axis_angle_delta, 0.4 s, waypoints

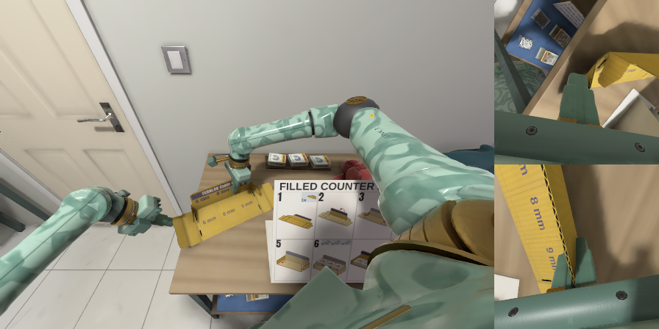R 507 -222 83, 3 17 -99, 99 -10 2, 1. L 504 14 76, -6 -56 -83, -8 -82 56, 0. Base. Head -33 42. Camera 144 -46 561, 63 -41 -67, -54 -84 0

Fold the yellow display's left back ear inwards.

right position: 0.0 0.0 -2.3; rotation: -0.01 -0.02 1.00 0.3; gripper: 0.0
left position: -1.3 -3.6 -1.6; rotation: 0.99 -0.10 0.00 7.4
base: 0.0 0.0 0.0
